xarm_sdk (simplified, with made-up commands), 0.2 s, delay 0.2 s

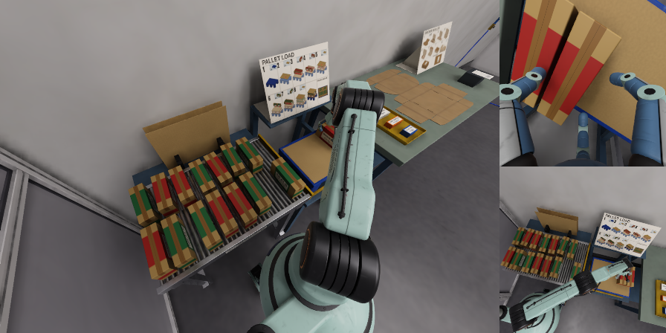R 407 -589 66, -2 -24 -97, 0 97 -24, 100, tips 0 -68 146, 46 27 146, -46 27 146. Base. Head -31 55. Camera 32 172 748, 49 -30 -82, -52 -85 0
arm.set_servo_cartesian([407.0, -588.7, 65.7, -166.3, -0.9, 179.7])
arm.set_gripper_position(600)
arm.move_thumb(0.0, -68.1, 146.1)
arm.move_index(45.6, 27.3, 146.1)
arm.move_middle(-45.6, 27.4, 146.2)
base.move(0.0, 0.0, 0.0)
head.move(-31.3, 54.9)

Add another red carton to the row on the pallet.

arm.set_servo_cartesian([398.5, -535.5, 93.2, -168.4, -0.9, 179.8])
arm.set_gripper_position(548)
arm.move_thumb(0.0, -54.3, 146.1)
arm.move_index(45.5, 27.2, 145.9)
arm.move_middle(-45.7, 27.5, 146.1)
base.move(-0.1, -0.1, 0.0)
